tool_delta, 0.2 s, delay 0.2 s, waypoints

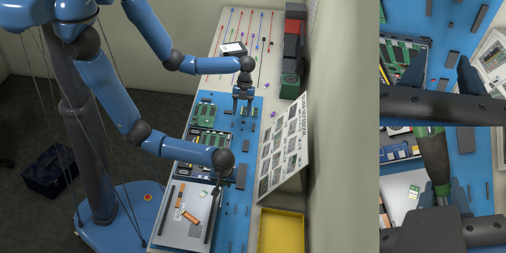R 118 1156 959, 7 93 35, 98 0 -20, 27. L 220 1141 1352, -6 96 -29, 98 0 -20, 50. Base. Camera 1259, -1 67 74, 100 1 0

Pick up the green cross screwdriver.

R609432504501538499491 L355446482500467500500 B500500500
